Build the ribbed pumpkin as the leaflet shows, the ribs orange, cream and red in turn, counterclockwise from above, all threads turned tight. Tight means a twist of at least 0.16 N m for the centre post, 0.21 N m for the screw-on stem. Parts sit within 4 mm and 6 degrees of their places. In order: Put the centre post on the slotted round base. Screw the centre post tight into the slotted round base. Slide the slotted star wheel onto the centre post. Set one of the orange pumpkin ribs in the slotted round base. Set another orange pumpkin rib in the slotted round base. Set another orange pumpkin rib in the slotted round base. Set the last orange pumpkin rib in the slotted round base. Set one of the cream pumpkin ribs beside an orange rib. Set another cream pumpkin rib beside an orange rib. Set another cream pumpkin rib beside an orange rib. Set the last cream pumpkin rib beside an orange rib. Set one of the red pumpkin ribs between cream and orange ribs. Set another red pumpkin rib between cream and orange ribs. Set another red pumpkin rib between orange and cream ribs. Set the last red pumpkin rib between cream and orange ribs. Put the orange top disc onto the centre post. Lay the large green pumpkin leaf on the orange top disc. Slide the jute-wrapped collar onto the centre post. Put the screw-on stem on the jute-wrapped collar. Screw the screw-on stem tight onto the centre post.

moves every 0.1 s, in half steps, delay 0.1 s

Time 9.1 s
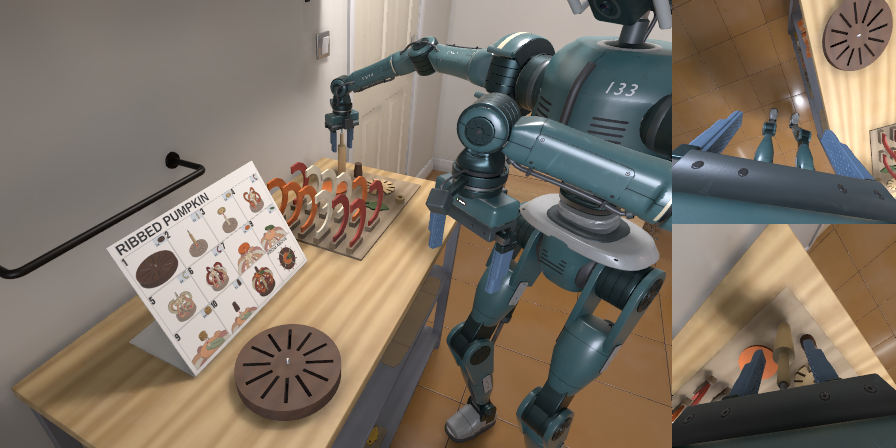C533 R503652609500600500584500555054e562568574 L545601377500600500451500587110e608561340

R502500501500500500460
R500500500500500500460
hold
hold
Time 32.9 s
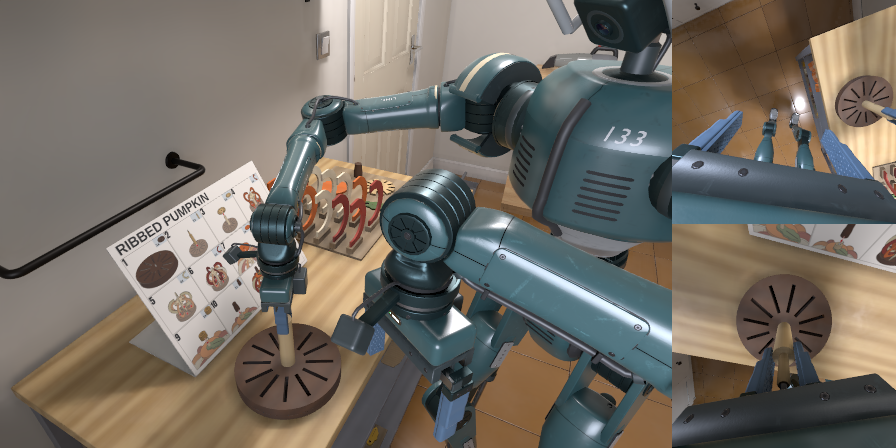C533 R473646394499600500527500596027e493576465 L517601325500600500451500587110e581561288

R499500502500618500500
R499500502500618500500
R499500502500620500500
R499500502500620500500
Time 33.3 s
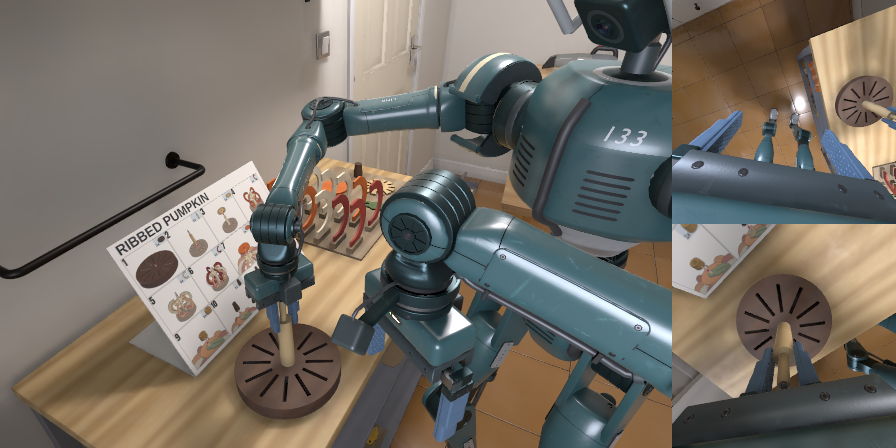C533 R473647394499600500592501540027e493577465 L517601325500600500451500587110e581561288

R501500503500618500500
R501500503500618500500
R502500501500618500500
R502500501500620500500e500502500
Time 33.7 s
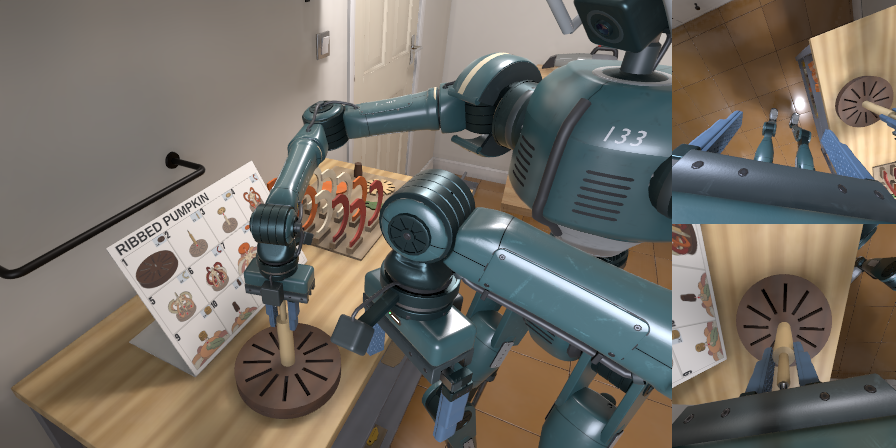C533 R473647394499600501589502455027e494579465 L517601325500600500451500587110e581561288

R502500501500620500500
R502500501500618500500
R503500499498618499500
R503500499498618499500
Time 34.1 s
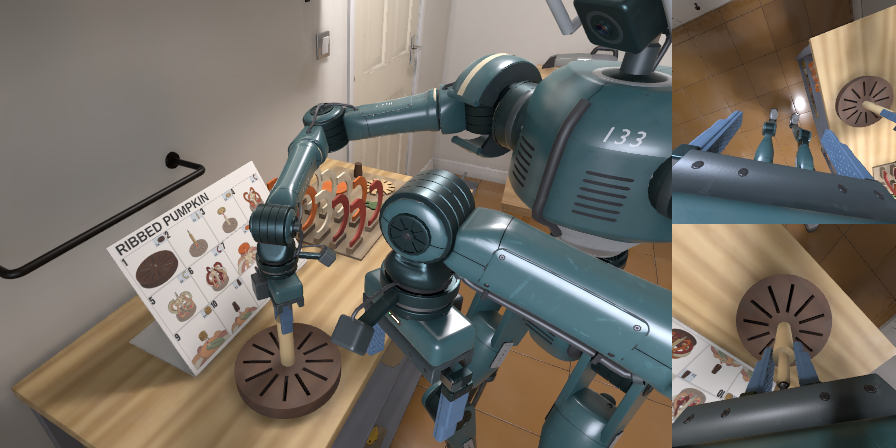C533 R473647394499600501521501402027e494580465 L517601325500600500451500587110e581561288

R503500499500618500500
R503500499500618500500
R503500499498618499500
R501500498498618499500e501502503
